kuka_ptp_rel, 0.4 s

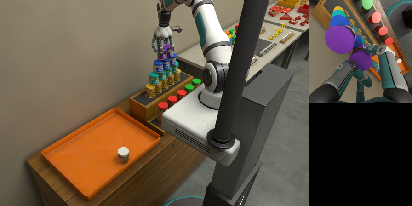R joints 32 47 73 0 60 -120, 613 -351 435, 0 0 -100, 5 100 0, 48, tips 0 28 100, 34 -12 148, 21 27 147, -20 27 147, -34 -12 148. Torso joints 879. Base. Camera -273 795 1141, 50 -62 -61, -76 -65 4

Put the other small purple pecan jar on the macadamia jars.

PTP_REL {A1 0.02, A2 -0.01, A3 0.75, A4 -0.01, A5 -1.30, A6 -0.01}
GRIP(33.7)
